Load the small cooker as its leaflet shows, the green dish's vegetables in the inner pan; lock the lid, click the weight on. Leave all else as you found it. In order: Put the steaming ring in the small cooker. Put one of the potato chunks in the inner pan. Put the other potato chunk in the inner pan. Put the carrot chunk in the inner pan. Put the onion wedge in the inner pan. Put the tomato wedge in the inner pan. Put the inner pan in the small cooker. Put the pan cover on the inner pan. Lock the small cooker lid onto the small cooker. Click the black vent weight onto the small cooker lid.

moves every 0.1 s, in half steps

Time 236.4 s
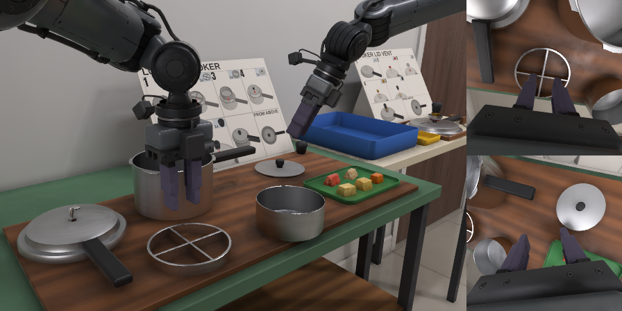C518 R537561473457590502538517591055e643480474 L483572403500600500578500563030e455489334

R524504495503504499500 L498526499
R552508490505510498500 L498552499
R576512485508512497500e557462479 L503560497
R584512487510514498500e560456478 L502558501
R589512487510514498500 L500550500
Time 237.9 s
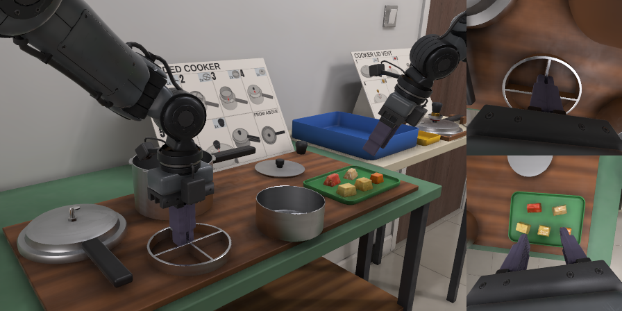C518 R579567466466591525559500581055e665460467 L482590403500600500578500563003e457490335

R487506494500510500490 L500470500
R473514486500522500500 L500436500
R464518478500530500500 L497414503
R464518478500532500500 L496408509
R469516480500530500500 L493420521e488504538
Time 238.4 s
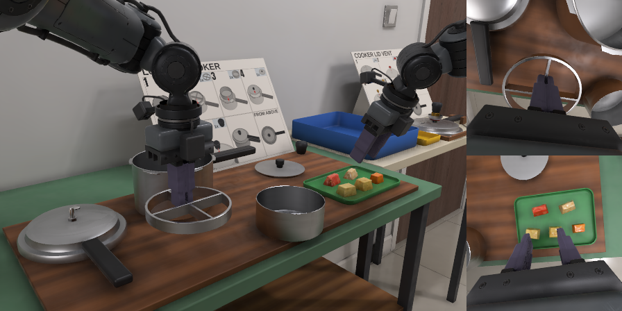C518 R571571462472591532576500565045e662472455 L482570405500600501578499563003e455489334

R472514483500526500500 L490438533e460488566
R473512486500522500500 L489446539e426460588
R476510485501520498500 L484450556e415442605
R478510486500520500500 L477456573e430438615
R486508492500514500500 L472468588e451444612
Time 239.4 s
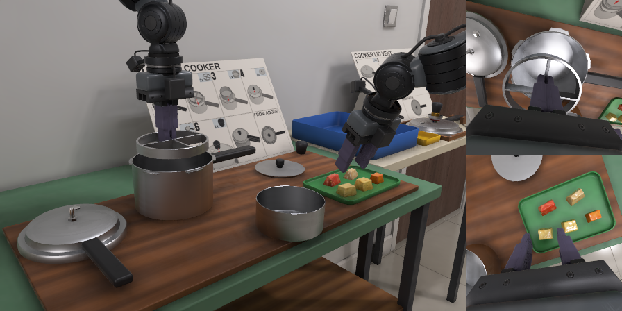C518 R565574457480591537588500548045e652486442 L470558445500600500578500563003e434466384

R499500497 L489510541e506486536
L496502514
L499498502
hold
hold
L500500500
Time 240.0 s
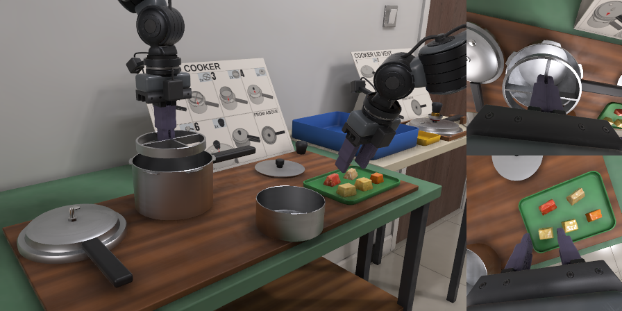C518 R565574457480591537588500548045e652486441 L469559449500600500578500563003e435464389

L500508500
L502536501
L503562503
R502500501 L502578501
L500582500
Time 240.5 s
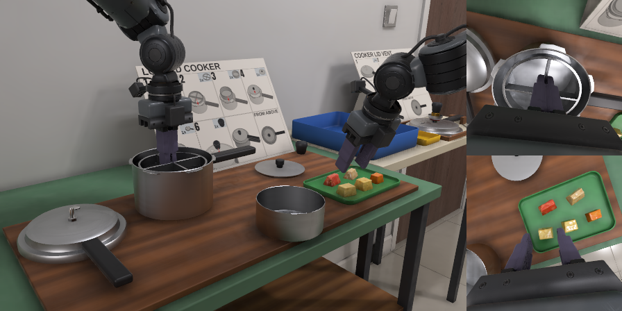C518 R565574457480591537588500548045e652486441 L470574449500600500578500563003e439469390

L501580498
L500570500
L500552500
L500532500500500500517
L499514502
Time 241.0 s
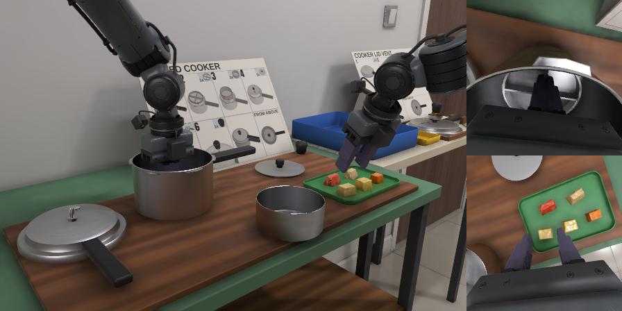C518 R565574457480591537588500548045e652486442 L470588449500600500578500563003e447476393

hold
hold
hold
hold
hold
hold
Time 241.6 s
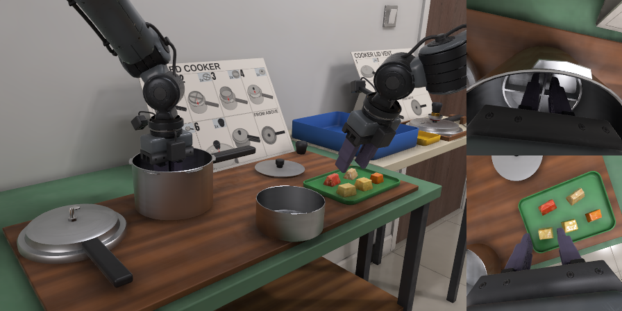C518 R565574457480591537588500548045e652486442 L470588449500600500578500563020e447476393

R497522501500504500496 L501470498
R497542503500508500500 L501438498
R492546503500508500500 L496420500
R495542507 L498414499500500500508
R497536507500502500500 L502410496502502501500
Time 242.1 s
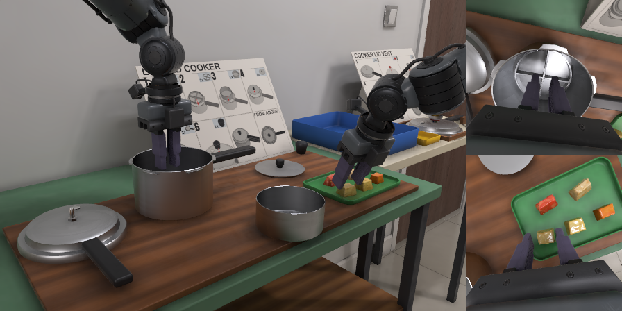C518 R564585458482591538590500543041e648490439 L470570449500600501578499562020e440470389

R497530507500500500495 L504414486504504502500
R497520503 L508434458508508506500
R500508500500500500495 L512456427511514509500
L516474409513516510500
R501502498500500500495 L516486404515516511500
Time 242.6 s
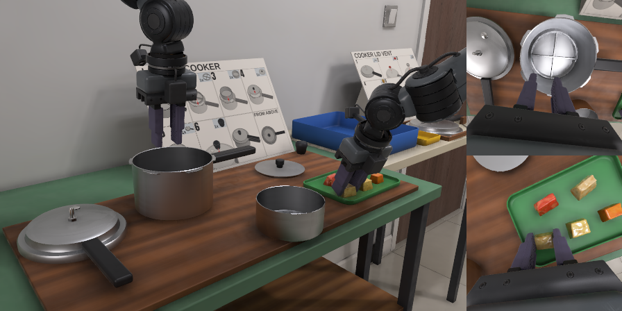C518 R563588459482591538590500543032e646491439 L472556435494599510584500555028e430464375

L516496404518518510500e477486403
L517498407518518510500
L515498415515514506500
L515498426513512506500
L514498434513512506500e503478394
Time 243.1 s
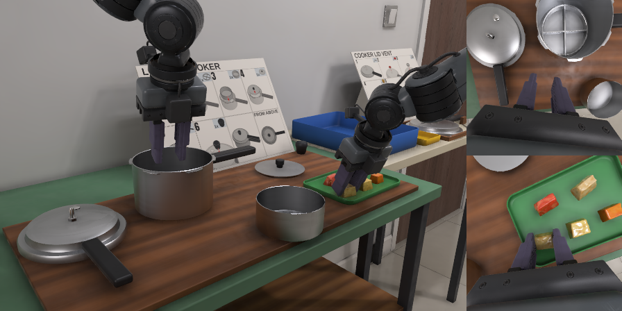C518 R563588459482591538590500543032e646491439 L477555410488595527591500541028e426459348

L513498440512510503500e508478403
L510496443512510503500e510478422
L508496447514510504500e515486430
L509496445513510506500e518494438
L507494449511510505500
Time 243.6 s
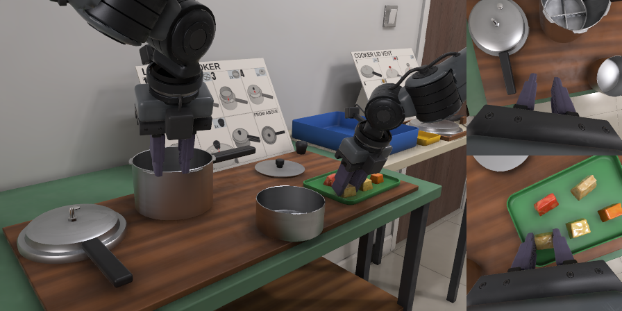C518 R563588459482591538590500543032e646491439 L480554395487592536594500533028e429455326

L504496467509506504500
hold
hold
hold
hold
hold
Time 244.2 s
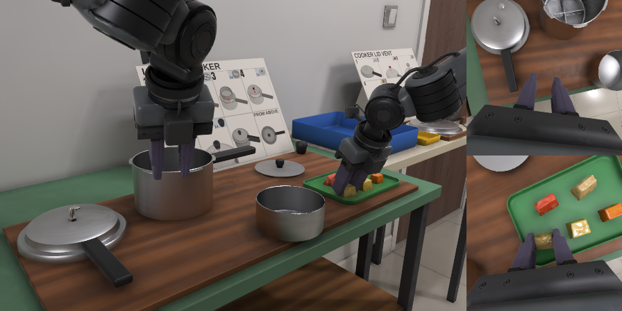C518 R563588459482591538590500543032e646491439 L480553391487591540595500531028e431454323

R499474497498496499500
R495446491496492498500e521484507
R485436478491484496500
R473442462486476492500
R460454447487472490500
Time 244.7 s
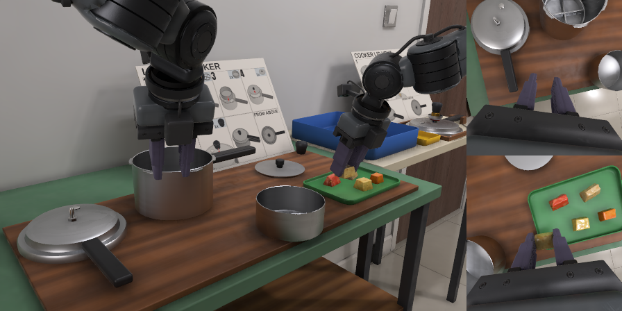C518 R559574453481594528583500556032e649488442 L480553391487590541595500531028e431454323

R453468438487472490500e473518517
R449480432485472489500e460524532
R450488434485470489500e450526539
R451492433488470488500e445528531
R451496428488472488500e443528510
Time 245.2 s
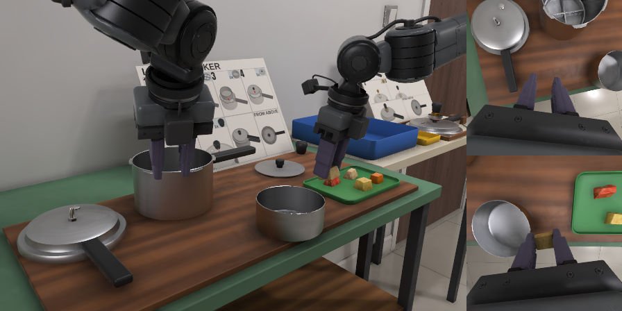C518 R546570434486598512564500577032e637495450 L480553391487590540595500531028e431455323

R450500430489472486500e443528486
R452500435489472486500e445530465
R460502443491476490500e453526462
R473504457493484490500e464518469
R485502478496492494500
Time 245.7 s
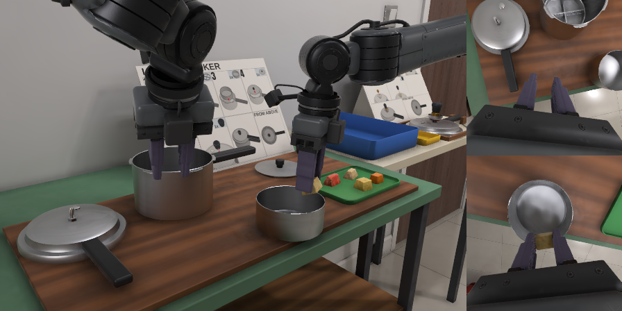C518 R535571419495600503547500588032e623502444 L480553391487591540595500531028e431455323

hold
hold
hold
hold
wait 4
R502524501
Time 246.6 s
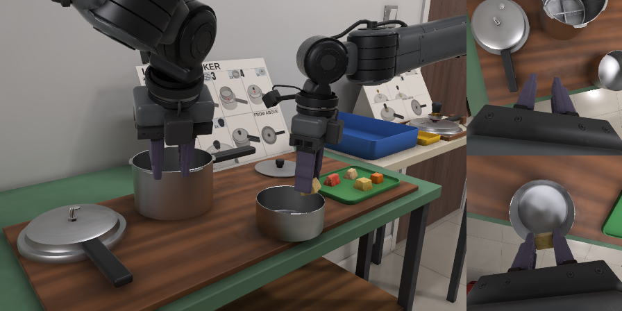C518 R535571419496600502546500589032e623502443 L480553391487590540595500531028e431455323

R501550503
R500562500
R500560500
R500548500
R500534500500500500510
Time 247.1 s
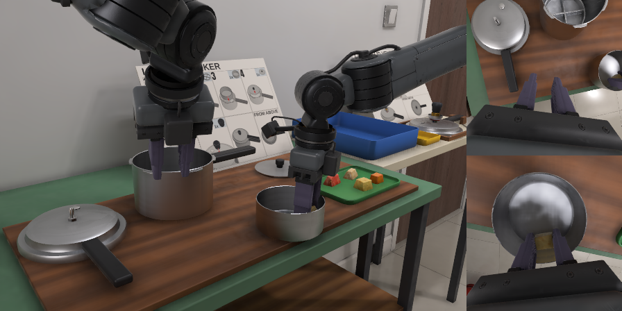C518 R535585419496600502546500589032e621503438 L480553391487590540595500531028e431455323

R500518500500500500508
hold
hold
hold
hold
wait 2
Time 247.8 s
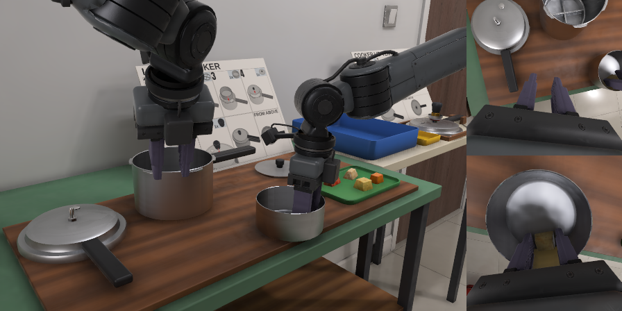C518 R535588419496600502546500589040e621503437 L480553391487590540595500531028e431455323

R500472500
R500442500500500500505
R503426503501502503500
R509426510503504503500
R529444533506512507500
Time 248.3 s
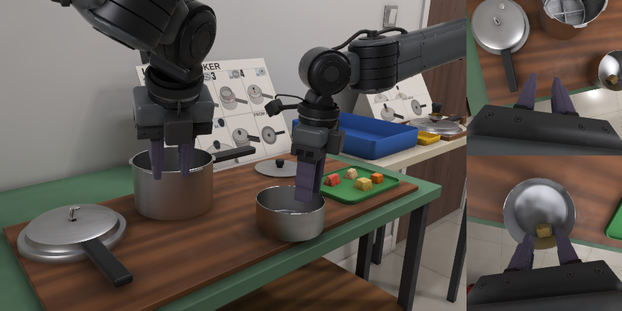C518 R536573420494600503548500588040e624501444 L480553391487590540595500531028e431454323

R551466557508520512500
R565488570509524515500 L502500501
R567502571510524513500
R566510573511524514500e559448545
R566514573511524514500e557448534
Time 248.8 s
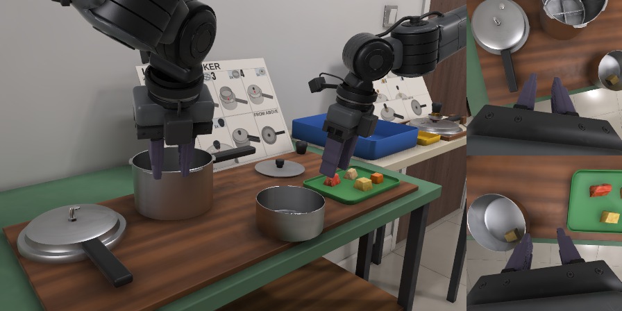C518 R553570438483598514565500576045e641489461 L480553391487590541595500531028e431454322

R569516572512524512500e551450529
R567516575512522512500e544454524
R568514574513522510500e541454520
R567512571513522510500
R554508561514520508500
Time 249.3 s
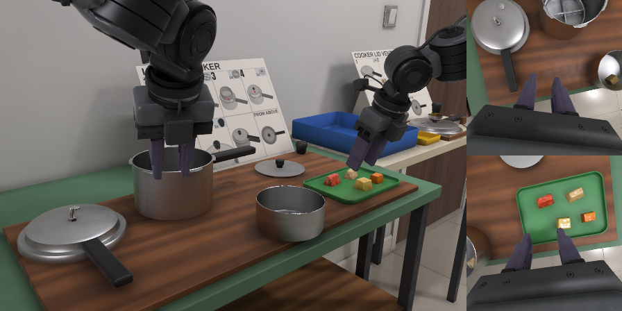C518 R569573457478593528579500561045e653475467 L480553391487590540595500531028e431454322

R543506547510516507500
R523504523
R508500508502502501500
R500500500
hold
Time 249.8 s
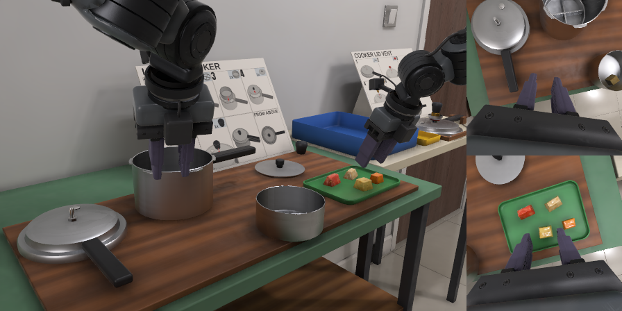C518 R577574465477591536584501554045e656472468 L480553391487590540595500531028e431454323

R500504500
R497520503500504500500
R492540508500508500500
R493546510500508500500
R494542508
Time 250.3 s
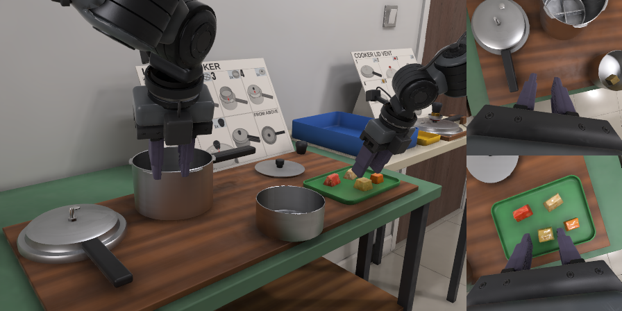C518 R576582466479591537587500550045e653477466 L480553391487590540595500531028e431454323

R497536507500502500500
R498530505500502500495
R498520504
R499508502
hold
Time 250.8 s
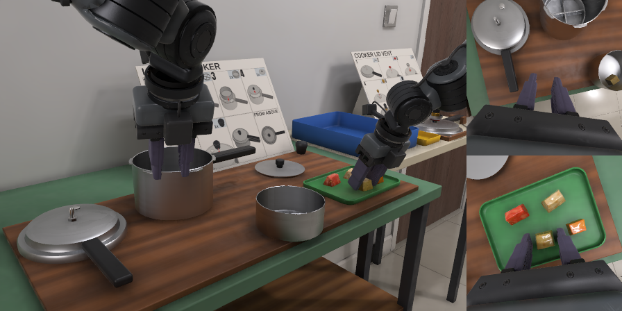C518 R575588468479591537587500549045e650480465 L480553391487590540595500531028e431454323

R500500500500500500495
hold
R500500500500500500495
hold
R500500500500500500495
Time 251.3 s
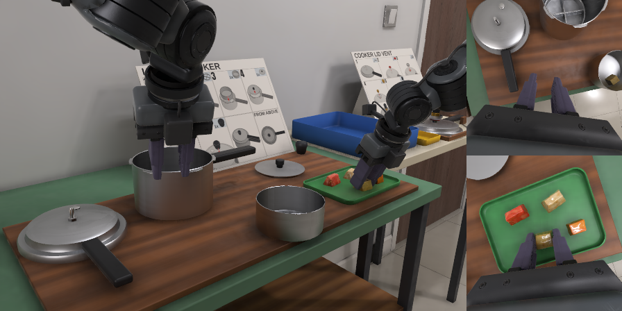C518 R575588468479591537587500549031e650480465 L480553391487590540595500531028e431454323

hold
R500500500500500500495
hold
R500496500500498500500
R497470497499496497500
R491444492495492496500
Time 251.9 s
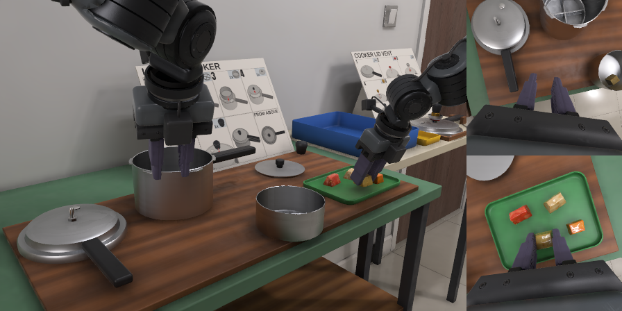C518 R575584467479591536586500551030e651479466 L480553391487590540595500531028e431454323

R472436475492482494500
R451442457488472493500
R435456443487470490500
R427470437487470490500
R424482434487468490500
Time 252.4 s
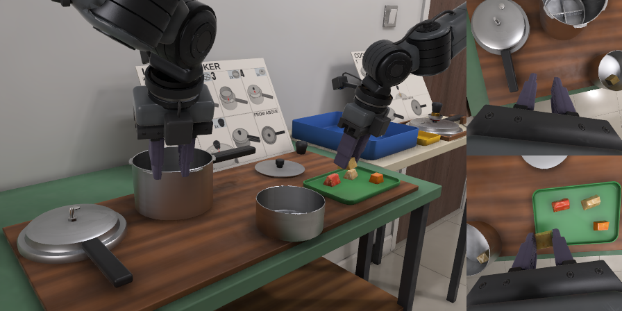C518 R559571453480596520570500572030e649479469 L480553391487590540595500531028e431454323

R424488434488468488500
R424492434489470486500e449566438
R425496432489470486500e441570415
R426500430491470485500e431566409
R428502436493470486500e422556413
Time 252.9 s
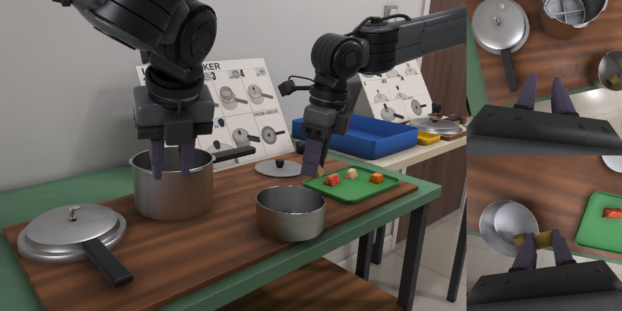C518 R538570435489599506546500589030e633496452 L480553391487591540595500531028e431454323

R439504445492474488500e429540434
R454504460495480491500e440526456
R476502481498490495500
R494500493
hold
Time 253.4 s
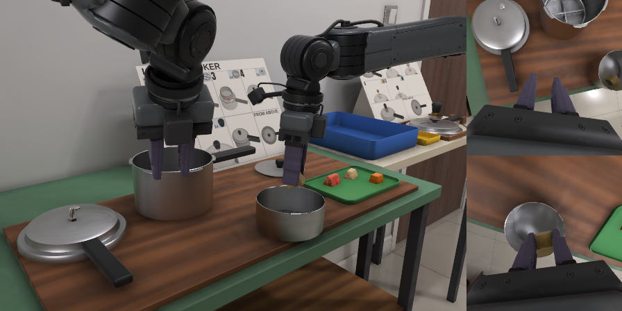C518 R530571427495600502535500594030e621503441 L480553391487591540595500531028e431454323

hold
R500524500
R500550500
R499560502
R499560502
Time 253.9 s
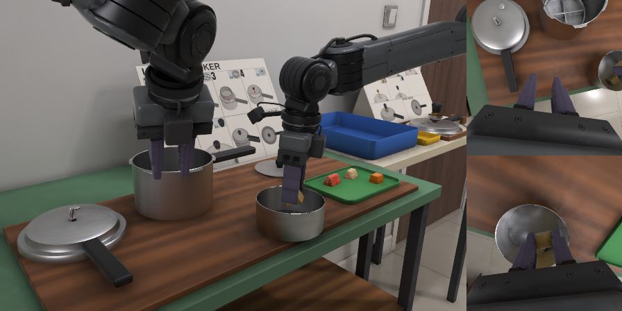C518 R530580428495600502535500594030e618503445 L480553391487590540595500531028e431454323

R502550501
R502534501500500500510
R501518498500500500508
hold
hold
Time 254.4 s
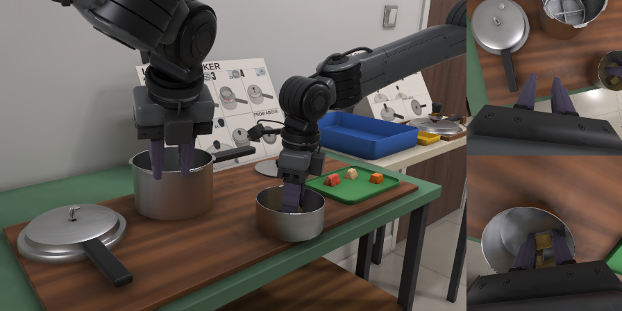C518 R531588428495600502535500594030e615503448 L480553391487590540595500531028e431454323

hold
hold
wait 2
R500470500
R502440501
R505426504
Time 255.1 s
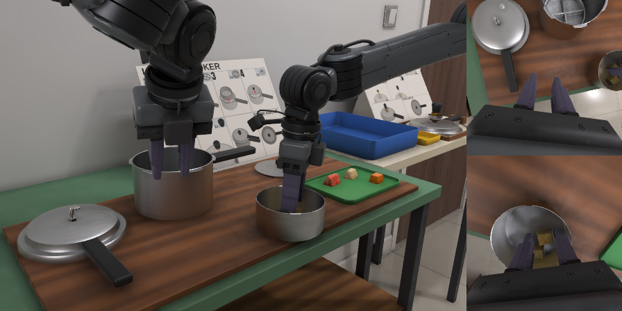C518 R530581427494600502535500594038e618503447 L480553391487590540595500531028e431454322

R512426512501504503500
R536444531503510508500
R563466551506516511500e584462537
R577486562508520512500
R577500562507520514500
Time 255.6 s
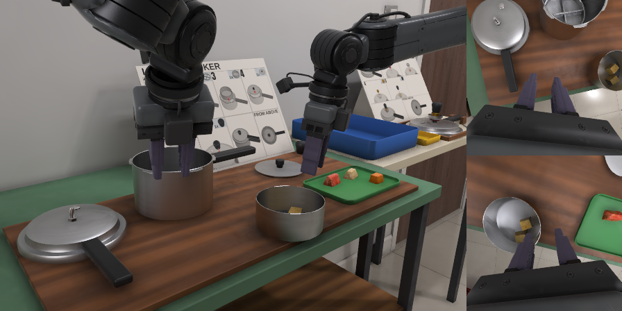C518 R543568437487599507545500589038e636495452 L481553391487590541595500531028e431454322

R577508564508520512500
R578512565508520512500e563428565
R579512563508520512500
R580512561508518512500
R577512564509518510500
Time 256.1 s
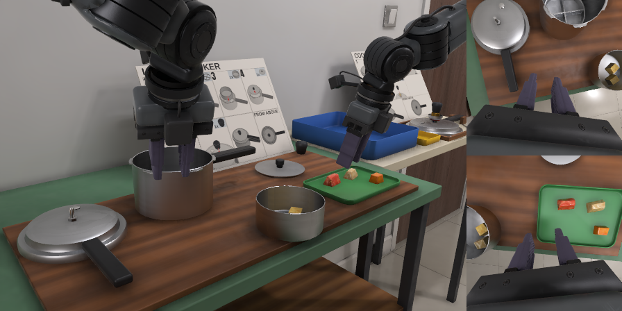C518 R564571455478596517561500579038e652475469 L480553391487590540595500531028e431454322

R578514565510520511500
R578512565510520511500
R577510562511518509500
R564506552509516508500
R549504539507512505500
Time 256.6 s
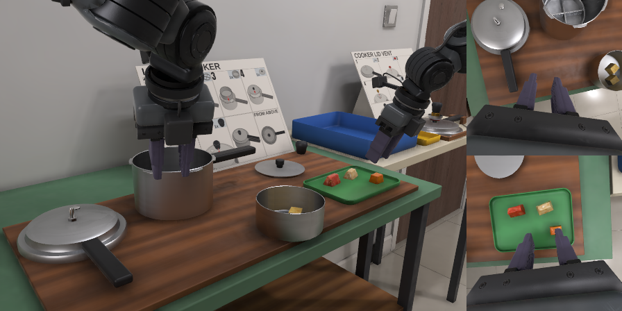C518 R583574471473592529573500568038e661461474 L480553391487590541595500531028e431454322

R525502522504506502500
R508502508502502501500
hold
hold
hold
hold
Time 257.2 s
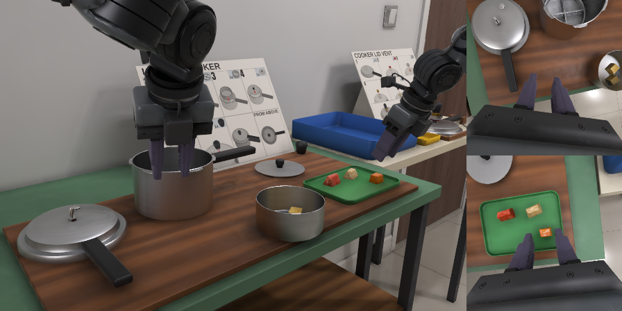C518 R588574475472591532576500565038e662459474 L480553391487590540595500531028e431454322

R497520503
R495542507
R494548508
R494542508
R494536508
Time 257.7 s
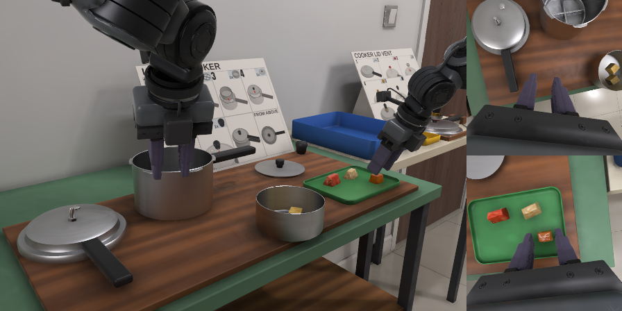C518 R587584477473591532576500565038e659466472 L480553391487590540595500531028e431454322

R496530505500500500495
R497520503
R499508502
R501502503
R500500500500500500495
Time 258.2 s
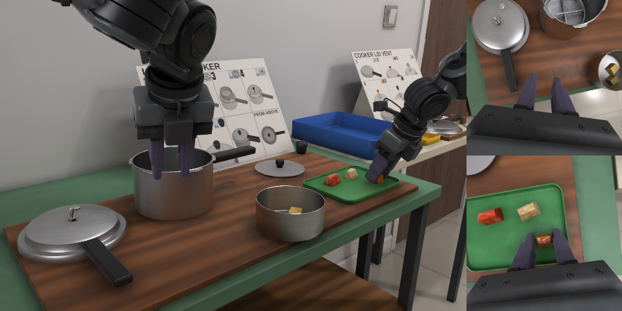C518 R586588478473591532576500565033e657469470 L480553391487590540595500531028e431454323

R500500500
R500500500500500500495
hold
hold
hold
R498496499500500500495
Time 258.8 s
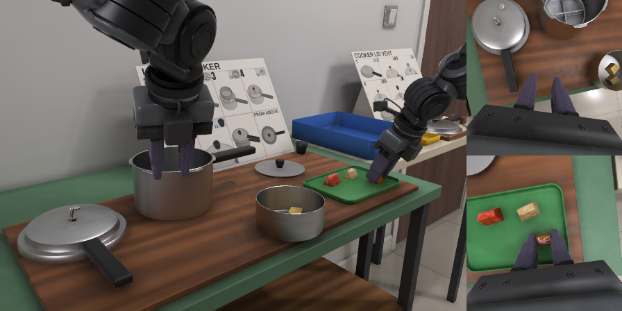C518 R586588478472591532576500565026e657469470 L480553391487590540595500531028e431454322

R495470496498498499500
R490444489496494498500
R472438470495490496500
R450446450496486494500
R434460436494482493500
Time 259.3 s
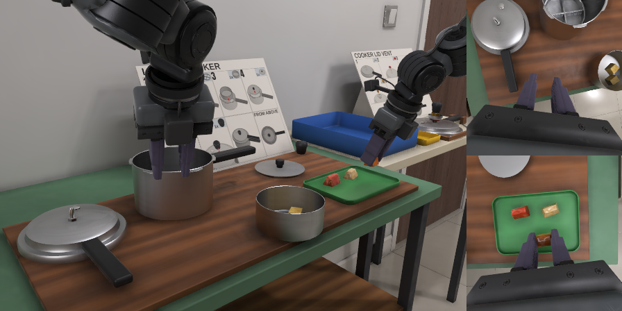C518 R578575469473593527570499572026e659465473 L480553391487590540595500531028e431454323

R429472432492482494500
R428482429492484494500
R427488428494484493500
R425490428495482491500
R427492428494482493500
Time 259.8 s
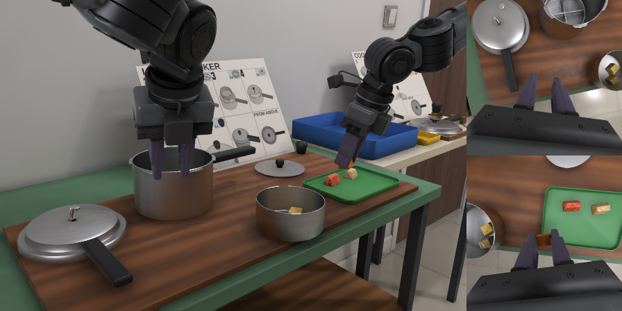C518 R558570449476596517557500582026e650479468 L480553391487590540595500531028e431454323

R428496429494482493500
R428500429495482491500e436560466
R427500428495484491500e432558461
R427500427495484491500e427554462
R428502429495482491500e424548460
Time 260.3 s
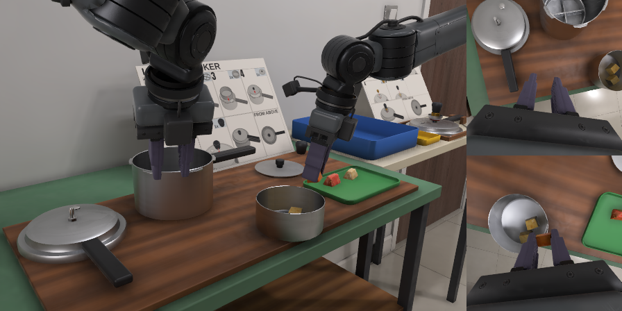C518 R538570429482598509542500591026e631495459 L480553391487590540595500531028e431454323

R429504432495484491500e426542454
R440504443496486494500e436532457
R456502457497490497500e452522466
R477500477499494497500
R494500493
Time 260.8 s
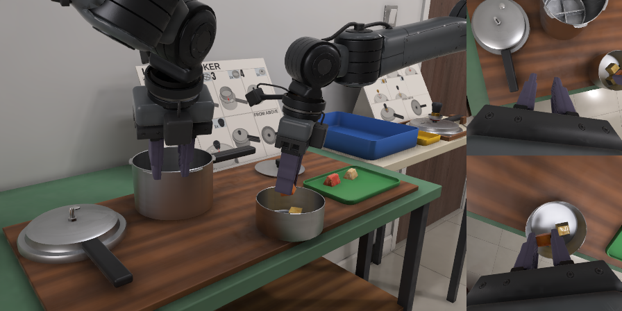C518 R526571418486599505533500594026e616503449 L480553390487591540595500531028e431454323

hold
hold
R500524500
R500550500
R498560499
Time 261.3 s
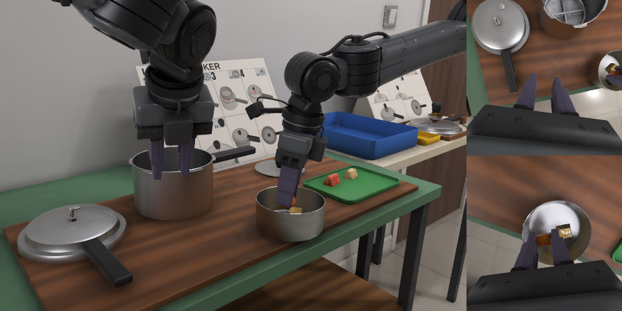C518 R526578418486599505533500594026e615503449 L480553391487590540595500531028e431454323

R498560499
R500550500e493504486
R502534501500500500510
R503516499500500500508
R500506500
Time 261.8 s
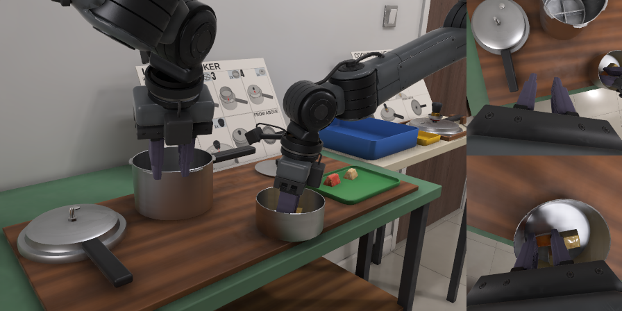C518 R526588418486599505533500594026e613504446 L480553391487590540595500531028e431454323

hold
R499500502
hold
hold
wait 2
R500468500
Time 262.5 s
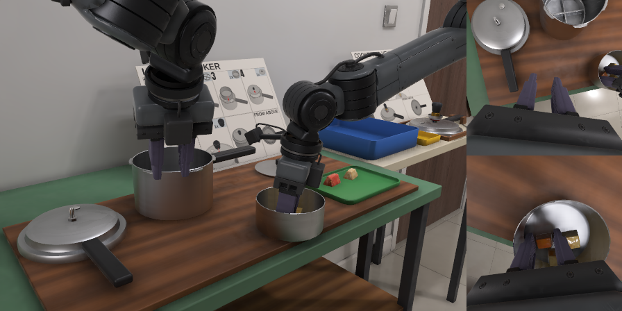C518 R526588418486599505533500594034e613504446 L480553391487590540595500531028e431454322

R502436501500500500515
R507422510501502503500
R515422520501504503500
R536444547502506505500
R556472572505510509500e577464538
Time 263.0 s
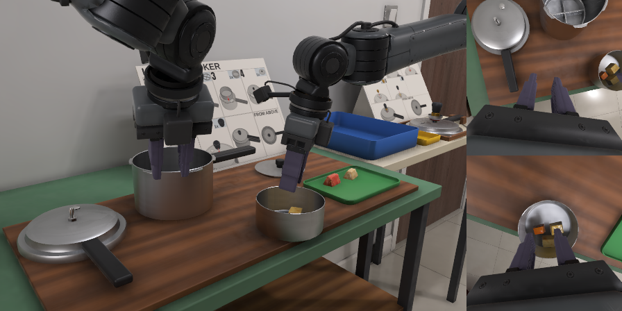C518 R530570423483598506536500593042e622500453 L480553390487590540595500531028e431454322

R565492585504510511500e586456533
R566504584504510511500e586452529
R565508585506510511500e578448527
R566510588507512510500
R566512588505512509500
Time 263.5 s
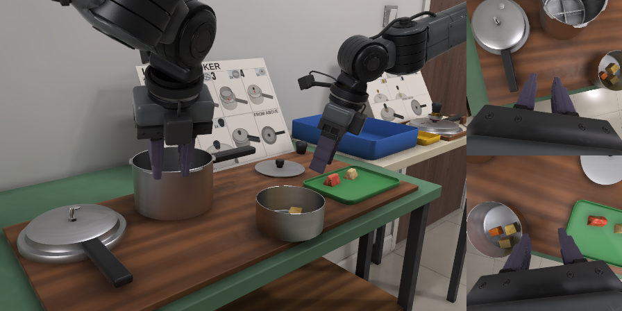C518 R548570447475596513545500589049e644487462 L480553391487590540595500531028e431454322

R565512585504510511500
R565512585506510511500
R567512586507510510500
R565510585507510510500
R564508583507510510500
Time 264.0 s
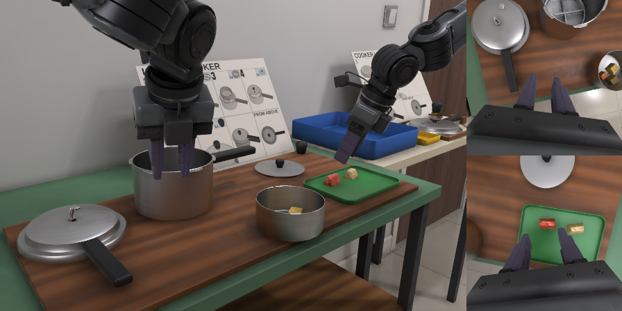C518 R566573471467592521554500584049e656470471 L480553391487590541595500531028e431454322

R556506572506510507500
R541504555504506506500
R522502529
R507500510502502501500
hold
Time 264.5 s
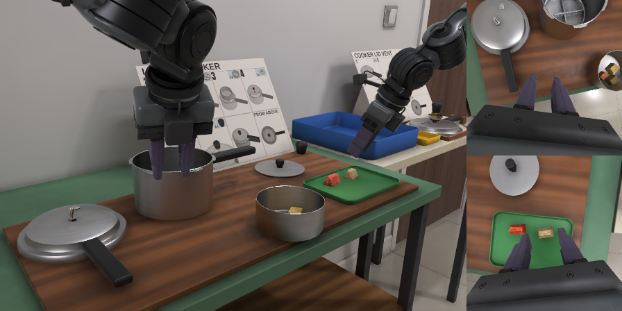C518 R575574483464590526558500582049e660462475 L480553391487590540595500531028e431454323

hold
R497522503
R494542504
R490546502
R493542506
